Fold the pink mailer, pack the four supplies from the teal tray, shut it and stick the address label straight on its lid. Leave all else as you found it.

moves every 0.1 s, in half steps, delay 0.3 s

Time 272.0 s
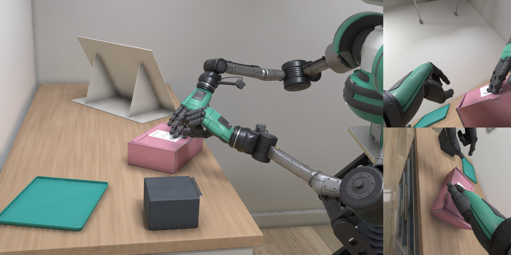C519 R510627600489599508452502412032t556604574i526645596m502656599r482645597l460623585e598590654 L502607552417541537542591494005t515468624i515439625m506457574r490460566l479461559e591608457

R498456499i500499501m503499500
R487466505m500502497
R465484518m499502497
R458504519m498504496
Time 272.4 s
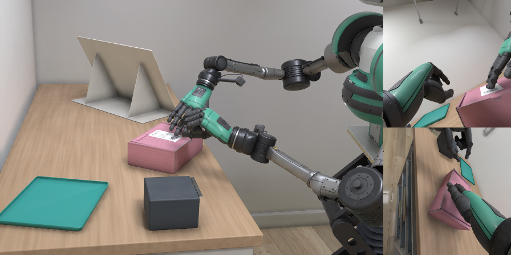C519 R509623600487599506453499412030t556604574i527644596m506652604r482645597l460623585e599590655 L501607552417541537543590495005t515468624i515439625m506457574r490460566l479461559e591608457

R473518513e486496492
R492528503m500503497
R502530501
R504532500503500499500
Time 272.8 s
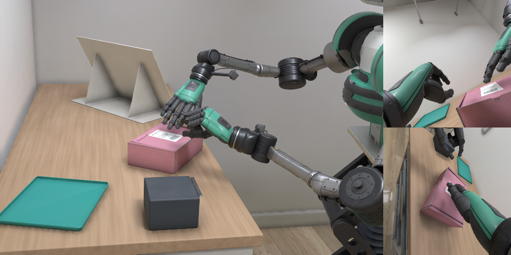C519 R503621603488599507453500412030t556604574i526643597m504653603r482645597l460623585e595588653 L501607552417541537542590494005t515468624i515439625m506457574r490460566l479461559e591608457

R504532500507500494500m500499501
R504526500510500491500m500497503
R503524499i500499502m500496504
Ri501499502
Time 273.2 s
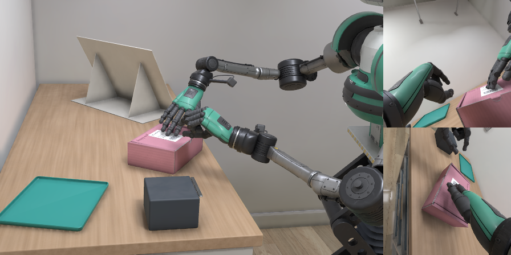C519 R503626603488599507452501412031t556604574i526643597m504655600r482645597l460623585e595589653 L501607552417541537542590494005t515468624i515439625m506457574r490460566l479461559e591608457

Rm502494506
Ri502498502m502494506
Rm502493507
Ri502498503m502493506
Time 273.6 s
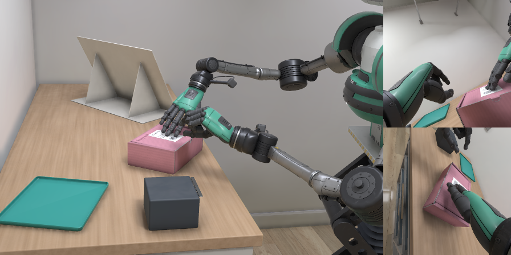C519 R503627603488599507452501412032t556604574i526645595m503656598r482645597l460623585e595589652 L502607552417541537542591494005t515468624i515439625m506457574r490460566l479461559e591608457

Rm502493506
Ri502498503m502493505
Ri502498502m502495503 L494502498
R503518499i502497504m502495505 L494502498
Ri502497503m502494507 L494502498
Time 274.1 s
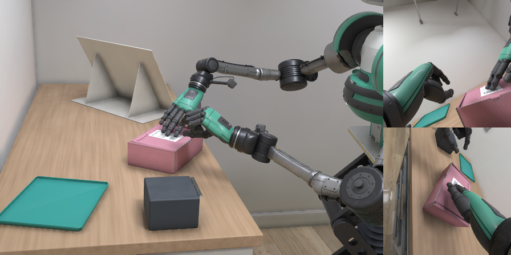C519 R503627603488599507452500412032t556604574i526645595m504656598r482645597l460623585e595590652 L502607552417541537542590494005t515468624i515439625m506457574r490460566l479461559e591608457

hold
Rm502493508
Ri502496504m502493509
R503516499509500493500i502495505m502492510 L497500497t500502500i500497500
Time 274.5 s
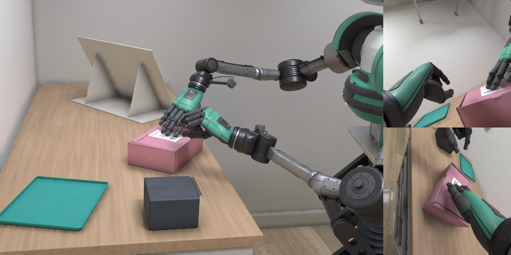C519 R503627603489599507452501412032t556604574i526645595m504656596r482645597l460623585e594590652 L501607552417541537542590494005t515468624i515439625m506457574r490460566l479461559e591608457

R497498486506500496500 L480486459t500508500i500492500
R491474475503500499500i502495505m502492510 L460466412t500513500i500486500
R503456503503500499500i501495505m502492509 L446452378t499517500i499483500e506440422
R524448553503500499500i499500500m502494507 L446450374t499516500i499484500e509434426
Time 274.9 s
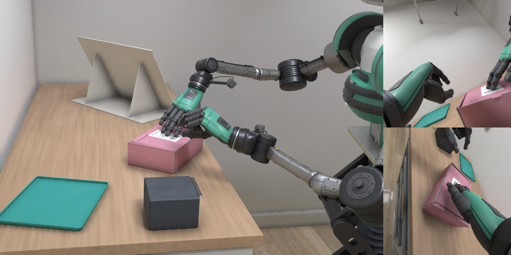C519 R503627603489599507452501412031t556604574i527644595m504656598r482645597l460623585e594590652 L501607551417541537542590494007t515469624i515438625m506457574r490460566l479461559e591608457

R548452595i498502498m499502499 L463462411t500511500e507452451
R563462606m498505496 L487480464i500495500e504478480
R570470604i499502498m498507493
R571474600i500502499
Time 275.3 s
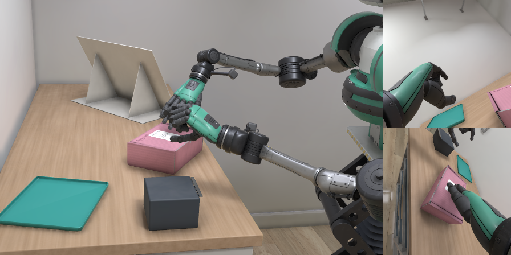C519 R505619607488599507452501412024t556604574i528640600m506646609r482645597l460623585e595587654 L490599528417541537542590494034t515487624i515419625m506457574r490460566l479461559e592598443

R570474598
R569474595
R548482567
R524492531
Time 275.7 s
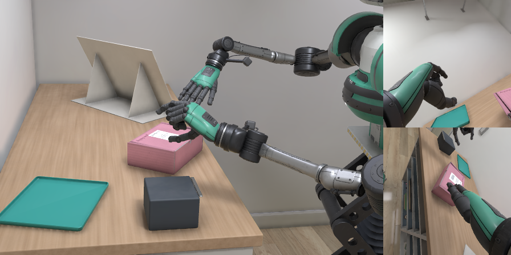C519 R519613628488599507452501412030t556604574i527643597m504653602r482645597l460623585e611580667 L490597527417541537542590494039t515491624i515416625m506457574r490460566l479461559e593595441

hold
hold
hold
hold
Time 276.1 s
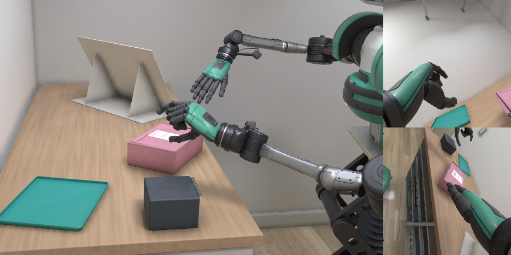C519 R527610639488599507452501412030t556604574i527643597m504654602r482645597l460623585e623570673 L490597527417541537542590494039t515491624i515416625m506457574r490460566l479461559e593595441

hold
L502498501
L504498500
hold
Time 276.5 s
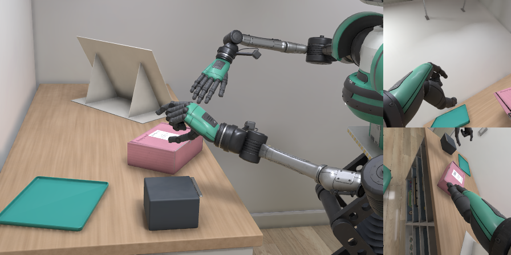C519 R527610639489599507452501412030t556604574i527643597m504654602r482645597l460623585e623570673 L490597527417541537542590494039t515491624i515416625m506457574r490460566l479461559e593595441

R503498499
hold
hold
hold
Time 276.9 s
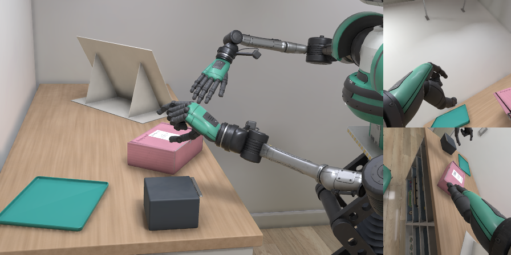C519 R527610639489599507452501412030t556604574i527643597m504654602r482645597l460623585e623570673 L490597527417541537542590494039t515491624i515416625m506457574r490460566l479461559e593595440

hold
hold
R500500500
hold
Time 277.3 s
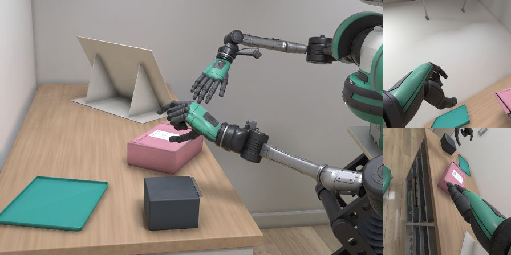C519 R527610639489599507452501412030t556604574i527643597m504654602r482645597l460623585e623570673 L490597527417541537542590494039t515491624i515416625m506457574r490460566l479461559e593595440

hold
hold
hold
hold
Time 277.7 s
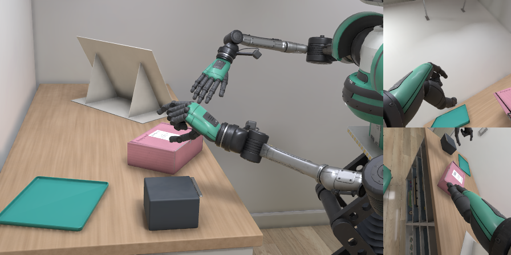C519 R527610639489599507452501412030t556604574i527643597m504654602r482645597l460623585e623570673 L490597527417541537542590494039t515491624i515416625m506457574r490460566l479461559e593595440

done
